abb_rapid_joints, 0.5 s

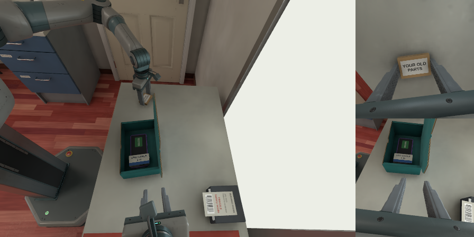R joints 83 49 -81 87 119 -76 -62, 641 -207 192, -10 61 -79, 99 11 -3, 40. L joints 76 55 -92 110 78 -80 35, 550 313 14, 0 0 -100, -35 -94 0, 69. Torso joints 713. Base. Camera 667 -285 713, 7 55 -83, 100 -2 8
T_ROB_R: MoveAbsJ [83.4,49.1,-80.9,86.9,119.5,-75.9,-61.7], vmax, fine, tool0;
T_ROB_R: g_MoveTo 40.3;
T_ROB_L: MoveAbsJ [76.1,54.7,-92.4,109.5,77.8,-79.6,35.5], vmax, fine, tool0;
T_ROB_L: g_MoveTo 68.8;
Set_torso [713.3];
Set_base [0.0,0.0,0.0];

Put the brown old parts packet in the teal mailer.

T_ROB_R: MoveAbsJ [83.3,49.1,-80.9,86.7,119.5,-75.9,-61.8], vmax, fine, tool0;
T_ROB_L: MoveAbsJ [82.2,48.3,-88.6,113.7,83.7,-88.1,52.3], vmax, fine, tool0;
T_ROB_L: g_MoveTo 63.8;
Set_base [0.0,0.1,0.0];
